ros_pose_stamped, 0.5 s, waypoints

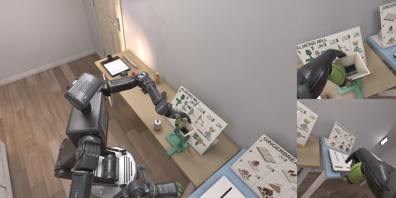R 461 -414 242, 47 -1 -88, 88 -1 47, 22, tips 15 21 124, 15 73 126, 6 43 74, -10 41 66, -22 39 60. L 582 -61 242, 22 -36 -90, -85 -52 0, 74, tips 15 -4 124, 24 -96 125, 7 -91 125, -10 -43 56, -22 -41 51. Base. Camera 313 -629 1166, 6 66 -75, 100 -9 0
right_pose: {position: {x: 0.4612, y: -0.4138, z: 0.2420}, orientation: {x: 0.690, y: 0.682, z: 0.170, w: 0.175}}
right_gripper: {position: 0.0216}
right_thumb: {thumb_x: 0.0150, thumb_y: 0.0213, thumb_z: 0.1239}
right_index: {index_x: 0.0154, index_y: 0.0727, index_z: 0.1256}
right_middle: {middle_x: 0.0061, middle_y: 0.0432, middle_z: 0.0740}
right_ring: {ring_x: -0.0101, ring_y: 0.0406, ring_z: 0.0665}
right_little: {little_x: -0.0216, little_y: 0.0390, little_z: 0.0597}
left_pose: {position: {x: 0.5817, y: -0.0614, z: 0.2420}, orientation: {x: 0.852, y: -0.476, z: 0.190, w: 0.108}}
left_gripper: {position: 0.0742}
left_thumb: {thumb_x: 0.0149, thumb_y: -0.0044, thumb_z: 0.1244}
left_index: {index_x: 0.0244, index_y: -0.0958, index_z: 0.1251}
left_middle: {middle_x: 0.0067, middle_y: -0.0914, middle_z: 0.1253}
left_ring: {ring_x: -0.0103, ring_y: -0.0427, ring_z: 0.0558}
left_little: {little_x: -0.0218, little_y: -0.0414, little_z: 0.0511}
base: {forward: 0.0000, left: 0.0000, turn_left: 0.000}

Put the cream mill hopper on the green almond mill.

right_pose: {position: {x: 0.4611, y: -0.4143, z: 0.2418}, orientation: {x: 0.689, y: 0.682, z: 0.171, w: 0.174}}
right_thumb: {thumb_x: 0.0149, thumb_y: 0.0214, thumb_z: 0.1239}
right_index: {index_x: 0.0152, index_y: 0.0716, index_z: 0.1256}
right_middle: {middle_x: 0.0061, middle_y: 0.0434, middle_z: 0.0746}
right_little: {little_x: -0.0214, little_y: 0.0392, little_z: 0.0589}
left_pose: {position: {x: 0.5824, y: -0.0615, z: 0.2406}, orientation: {x: 0.851, y: -0.475, z: 0.192, w: 0.112}}
left_gripper: {position: 0.0878}
left_thumb: {thumb_x: 0.0151, thumb_y: 0.0050, thumb_z: 0.1249}
left_index: {index_x: 0.0241, index_y: -0.1035, index_z: 0.1250}
left_middle: {middle_x: 0.0067, middle_y: -0.1015, middle_z: 0.1253}
left_ring: {ring_x: -0.0104, ring_y: -0.0428, ring_z: 0.0571}
left_little: {little_x: -0.0211, little_y: -0.0406, little_z: 0.0520}
base: {forward: 0.0005, left: 0.0000, turn_left: 0.001}
